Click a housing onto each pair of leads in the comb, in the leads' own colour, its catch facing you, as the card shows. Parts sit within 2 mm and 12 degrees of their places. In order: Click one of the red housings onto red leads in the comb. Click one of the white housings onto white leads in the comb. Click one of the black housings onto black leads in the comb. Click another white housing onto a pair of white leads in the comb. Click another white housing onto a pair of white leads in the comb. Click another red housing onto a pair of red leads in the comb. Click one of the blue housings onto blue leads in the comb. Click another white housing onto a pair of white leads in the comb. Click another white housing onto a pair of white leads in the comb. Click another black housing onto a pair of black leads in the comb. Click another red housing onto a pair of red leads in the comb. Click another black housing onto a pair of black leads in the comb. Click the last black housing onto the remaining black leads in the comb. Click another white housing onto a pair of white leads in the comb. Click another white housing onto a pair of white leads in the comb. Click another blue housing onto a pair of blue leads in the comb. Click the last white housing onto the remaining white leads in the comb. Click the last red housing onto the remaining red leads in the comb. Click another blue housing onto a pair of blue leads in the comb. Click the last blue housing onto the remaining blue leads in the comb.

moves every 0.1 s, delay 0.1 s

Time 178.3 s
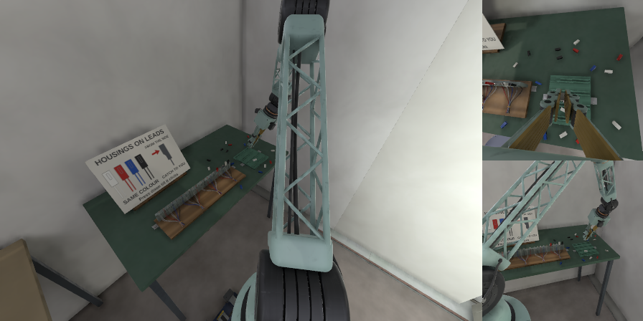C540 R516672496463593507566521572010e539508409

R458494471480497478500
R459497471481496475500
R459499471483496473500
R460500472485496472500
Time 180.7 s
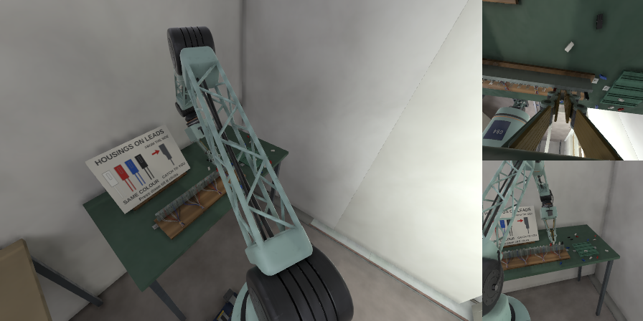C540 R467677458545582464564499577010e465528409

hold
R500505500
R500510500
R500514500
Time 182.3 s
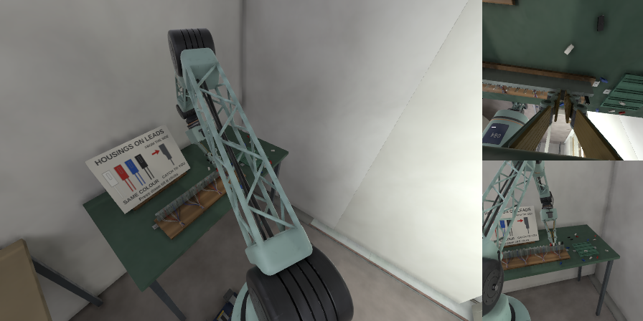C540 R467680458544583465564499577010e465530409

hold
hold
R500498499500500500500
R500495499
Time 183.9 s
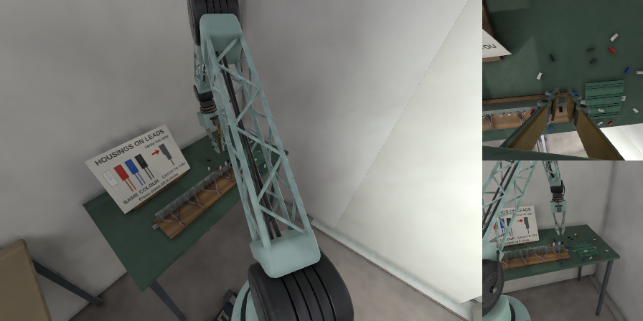C540 R469670484513599497580492559019e485507403

R506504547524514516500
R506507548525514514500
R506510549526514513500
R505512550526514512500
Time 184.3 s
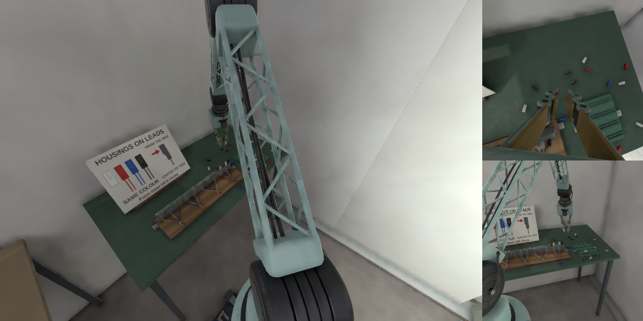C540 R471672503494596526591495540019e495504403

R505515550526514512500
R504519549526514512500
R501521544525513510500
R502523539524512505500
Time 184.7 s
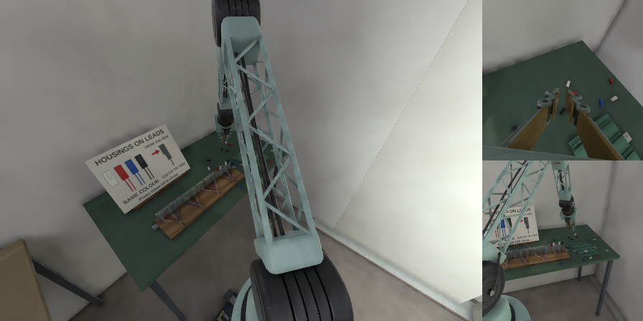C540 R473677523488581557598500521019e497512410

R502523530521511501500
R502522520517509499500
R501519512512506498500
R500515506508504499500
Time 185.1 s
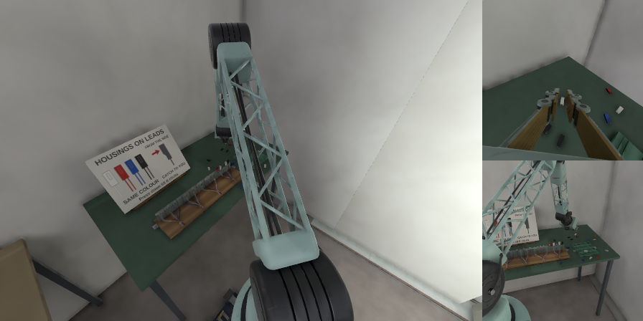C540 R473686536494563577600501507019e492528418

R500510502
hold
hold
hold
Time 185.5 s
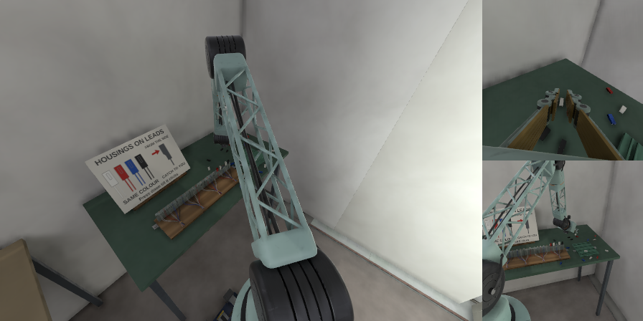C540 R473690538497558582600500503019e489535420

hold
R500501500
hold
R500501500
hold
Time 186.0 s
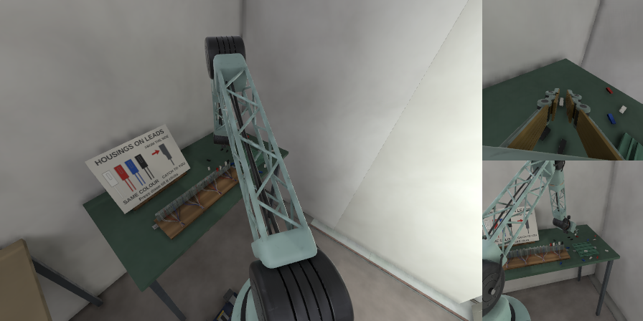C540 R473691538497557582600500503019e488535421

hold
R500506500
R500512501
R500515501
R500511500
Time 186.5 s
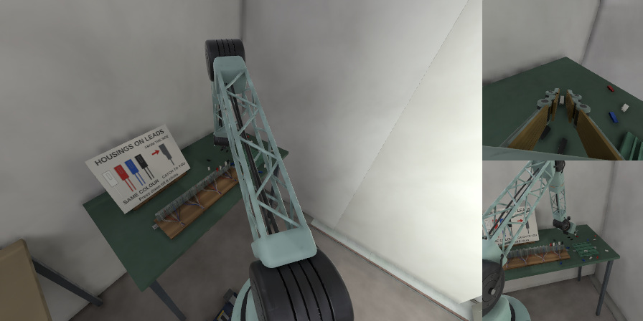C540 R473694538497558582600500503019e488537421

R500507499
R500506500
hold
R501502500500500500481
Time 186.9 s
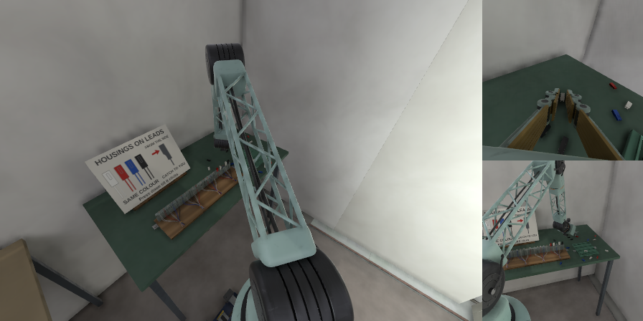C540 R473697538497557582600500503019e488540423

hold
hold
hold
R500500500
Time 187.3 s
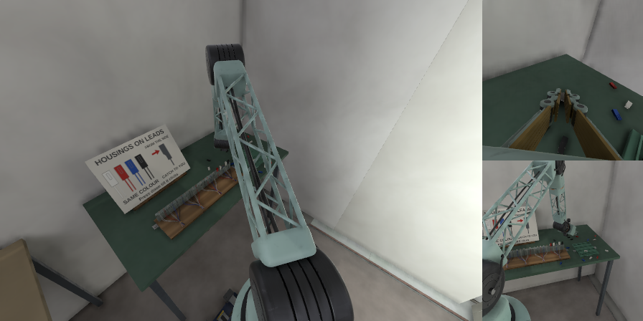C540 R474697538497557582600500503010e488541423

R500497500
R499493499
R499485496499499500500
R499477491496498500500
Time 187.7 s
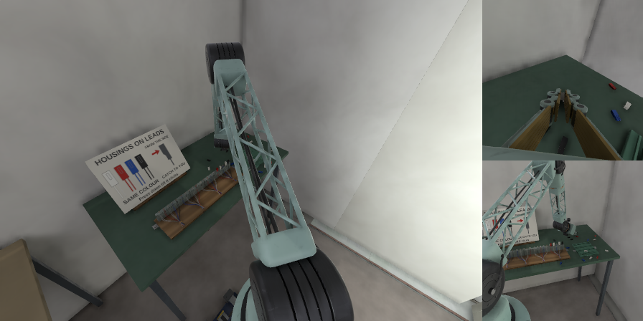C540 R473696538497557582600500503010e488540422

R498469480490494500500
R496467467482491500500
R495467455476488498500
R493471449473487495500
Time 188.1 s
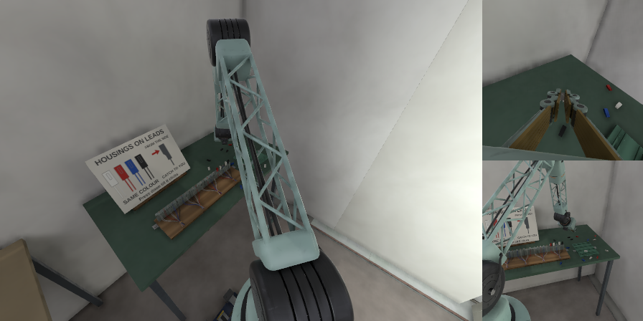C540 R472684528491568573599500512010e491524416

R493477453476488494500
R493484460479490493500
R494489465482491493500
R490488460480489492500
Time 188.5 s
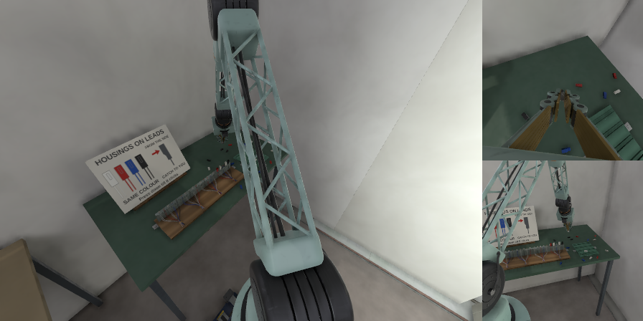C540 R470675510488587548596498527010e495505405

R488487450477487491500
R489488444475486489500
R489491443474485487500
R489493445474485485500
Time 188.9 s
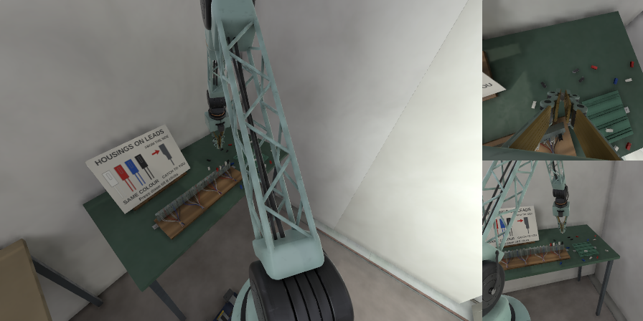C540 R466670490495598521589495545010e492499399

R489495446474486483500
R489498447475487481500
R489500449476487480500
R490502453477488480500
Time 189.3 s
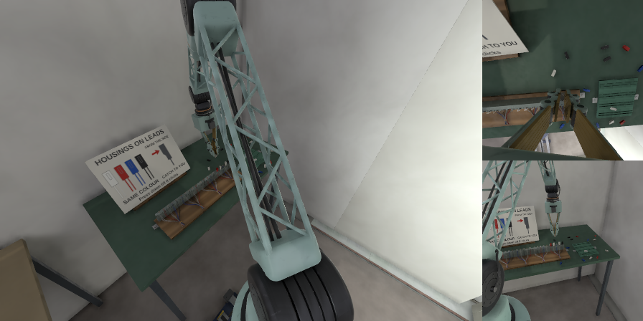C540 R462668468516598490577494563010e481502397

R491504458479490482500
R493507465482492486500
R495508473485494490500
R497508481488497493500
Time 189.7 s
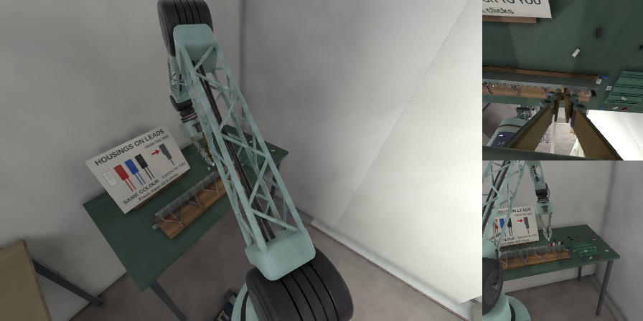C540 R459670452538588470566496575010e466514400

R498508488492498495500
R499507493
R499503497498500499500
hold
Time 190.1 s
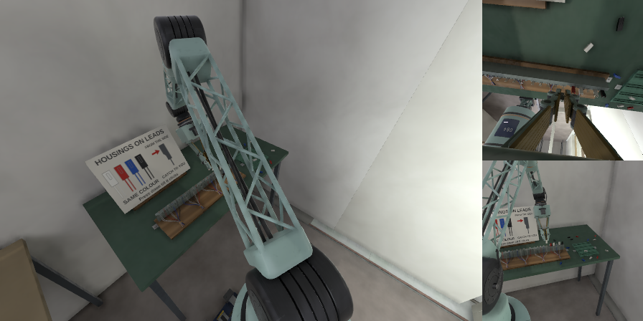C540 R458673448544582464564500577010e460522403

hold
R500501500
R500504500
R501507500501500500500
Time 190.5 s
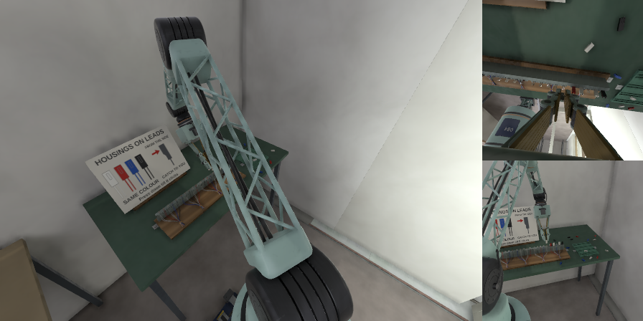C540 R458673448544582463564500577010e460522403

R501509500
R500508500
R500507500
R500505500
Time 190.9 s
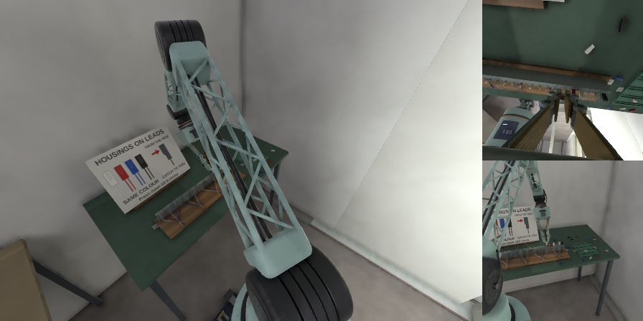C540 R458676448544582463564499577010e460524404

R500503500
hold
hold
R500505500
R500510500
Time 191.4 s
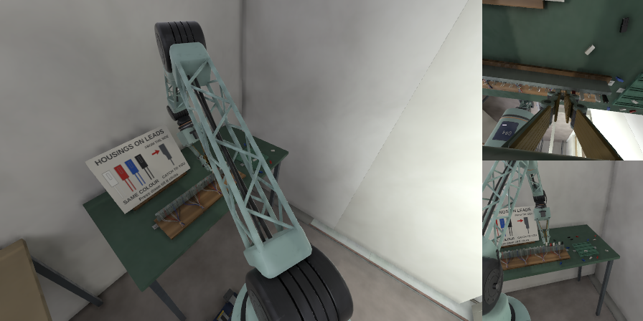C540 R458677448544582464564499577010e459525404

R500514500
R500514500
R500512500
hold
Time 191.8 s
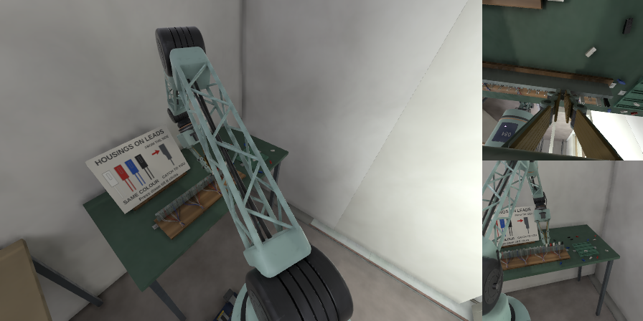C540 R458681448545581463564499576010e459528406

hold
R500503499
R500500499
R500499499
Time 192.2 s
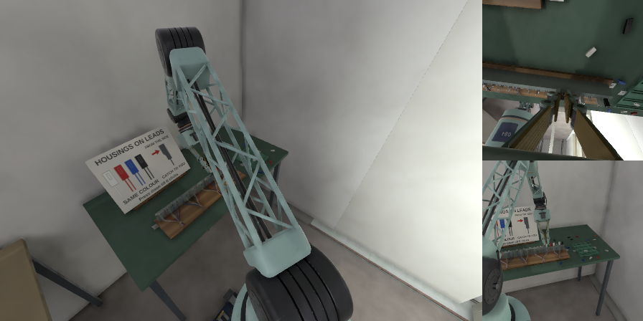C540 R458681448545581463564499577010e458528405

R500499500
hold
hold
R500499500500500500510
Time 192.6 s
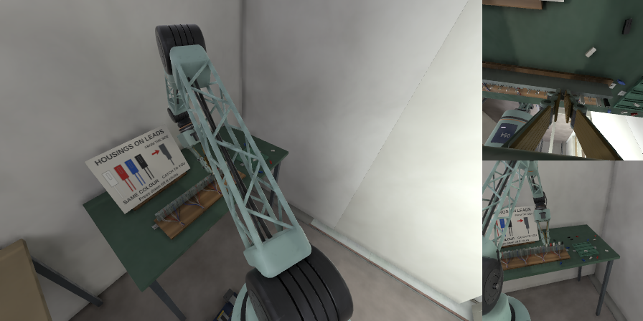C540 R458680448544582464564499577010e459527405

R500499500500500500504
hold
hold
R500498500
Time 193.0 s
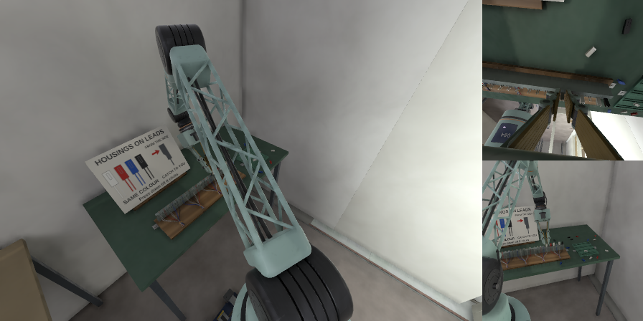C540 R458680448544582464564499577014e459527405

R500496500
R500492500
R500489500
R505486502501500501500
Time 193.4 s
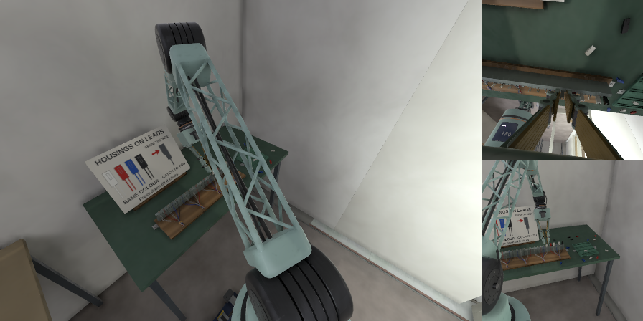C540 R458678448544582464564499577014e459526404

R514484506504502503500
R525484511508504506505
R535487514513505510500
R541491517518505513500
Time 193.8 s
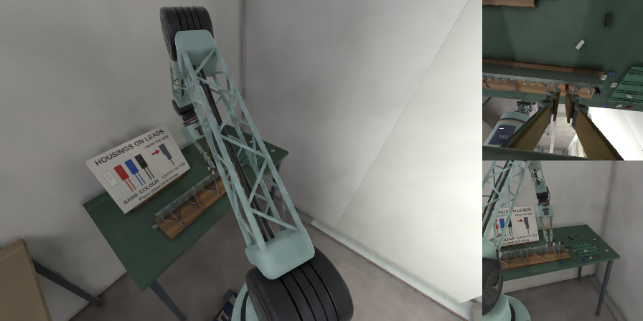C540 R465672451538587469567497574014e466517402

R546493519521506515500
R548495519522507515500
R550497519523508514500
R550499519523508514500
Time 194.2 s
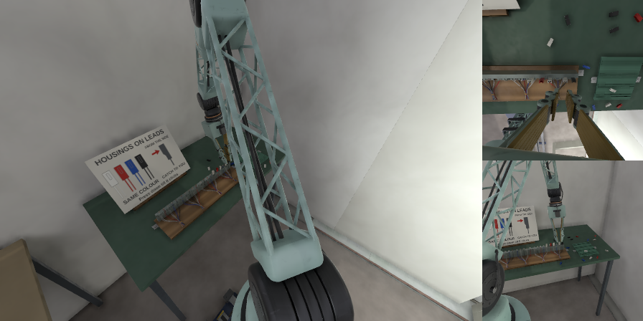C540 R483670458518598492574491566019e487497395

R550501519523509513500
R550503519522509512500
R550506518522509511500
R550507518522510510500
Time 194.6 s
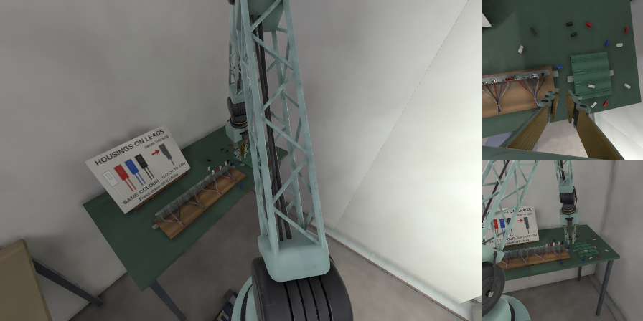C540 R504671466501598521584487553019e508486391

R549509517522510510500
R549510518521510510500
R551512519521510509500
R549516518521510510500
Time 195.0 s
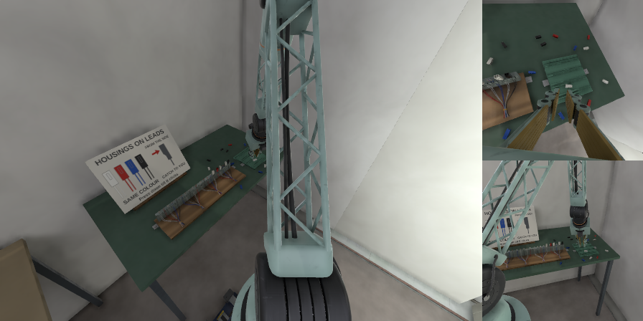C540 R524675473493587549592487536019e526488394

R548518517521511511500
R545521515519510511500
R538522513518509510500
R529522510515507508500
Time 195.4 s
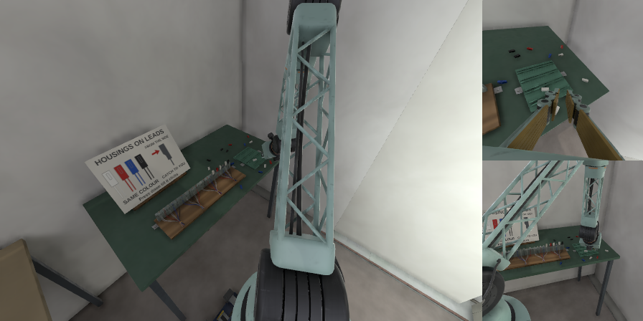C540 R542682480490570570598494521019e546503405

R520521507512505506500
R512517504509503504500
R507514502
R503509501503501501500
